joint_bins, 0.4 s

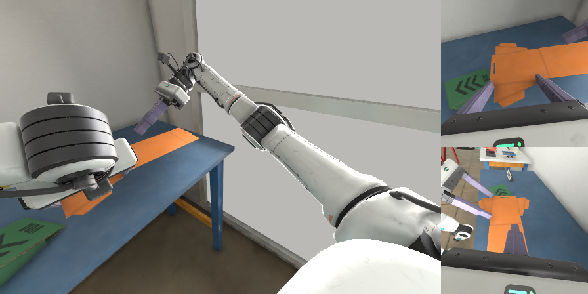R joints 90 22 -43 35 -79 101 -68, 629 -138 983, 3 79 -62, 100 -3 0, 0. L joints 107 9 -90 106 -118 101 102, 519 4 933, 72 13 -68, 17 -98 0, 118. Torso joints 194. Base. Camera 140 -56 1186, 67 -53 -52, -62 -78 0

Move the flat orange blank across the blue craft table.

128 128 128 128 128 128 128 0 140 90 102 142 141 124 184 228 128 128 128 128
